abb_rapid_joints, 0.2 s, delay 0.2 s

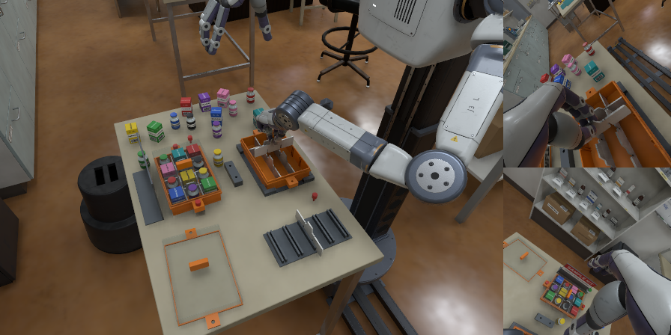R joints 99 19 -77 106 -115 100 -98, 520 11 461, 0 0 -100, 100 0 0, 96, tips 15 -12 123, 21 106 124, 4 106 125, -13 107 122, -28 104 102. L joints 42 25 -75 102 65 -54 -28, 383 -62 103, 0 -7 -100, 5 100 -7, 0, tips 14 -39 124, 23 -53 125, 5 -52 125, -10 -43 56, -22 -42 51. Torso joints 880. Base. Camera 769 579 761, -30 -62 -72, -90 43 0
T_ROB_R: MoveAbsJ [98.6,18.6,-77.3,106.0,-115.3,99.6,-97.9], vmax, fine, tool0;
T_ROB_R: g_MoveTo 96.0;
T_ROB_R: Set_thumb [14.9,-12.0,123.1];
T_ROB_R: Set_index [21.1,105.6,124.2];
T_ROB_R: Set_middle [3.9,106.3,125.3];
T_ROB_R: Set_ring [-12.5,106.7,121.6];
T_ROB_R: Set_little [-28.1,104.4,102.2];
T_ROB_L: MoveAbsJ [42.1,25.3,-75.0,102.4,64.6,-53.5,-27.8], vmax, fine, tool0;
T_ROB_L: g_MoveTo 0.0;
T_ROB_L: Set_thumb [14.4,-39.5,123.9];
T_ROB_L: Set_index [23.4,-53.1,125.2];
T_ROB_L: Set_middle [5.2,-51.9,125.3];
T_ROB_L: Set_ring [-10.0,-43.4,55.6];
T_ROB_L: Set_little [-21.9,-41.9,50.6];
Set_torso [879.7];
Set_base [0.0,0.0,0.0];

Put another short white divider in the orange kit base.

T_ROB_R: MoveAbsJ [98.6,18.6,-77.3,106.0,-115.3,99.7,-97.8], vmax, fine, tool0;
T_ROB_L: MoveAbsJ [43.2,23.8,-75.7,99.2,68.7,-55.1,-32.2], vmax, fine, tool0;
T_ROB_L: Set_thumb [14.7,-54.5,118.5];
T_ROB_L: Set_index [22.3,-46.4,121.8];
T_ROB_L: Set_middle [5.1,-43.6,120.2];
T_ROB_L: Set_ring [-10.1,-43.6,55.4];
T_ROB_L: Set_little [-21.6,-41.9,50.6];
Set_base [0.0,-0.2,0.0];
